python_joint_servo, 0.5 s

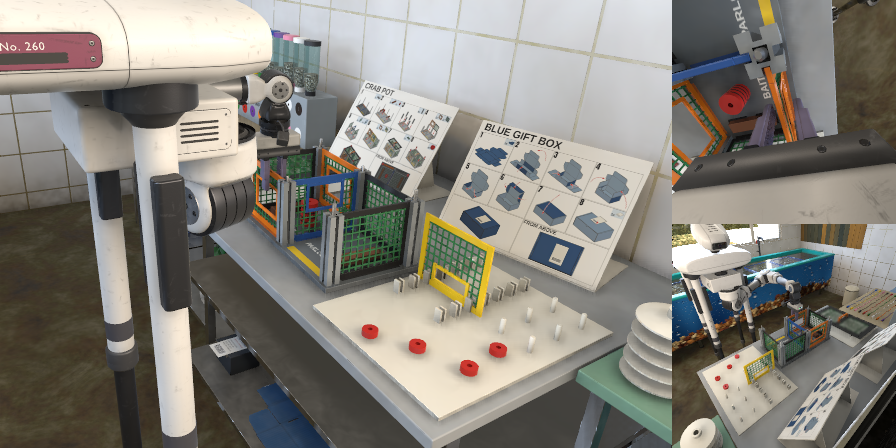R joints -109 101 82 118 77 92 83, 516 316 934, 0 1 -100, -100 4 0, 26. Torso joints 582. Base. Camera -85 -803 1405, 53 75 -41, 83 -55 6
arm.servo_j([-1.909, 1.768, 1.428, 2.066, 1.336, 1.602, 1.440])
arm.gripper.move(0.026)
torso.move(0.582)
base.move(0.000, 0.000, 0.000)

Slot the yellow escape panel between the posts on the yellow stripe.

arm.servo_j([-1.884, 1.842, 1.316, 2.032, 1.221, 1.671, 1.415])
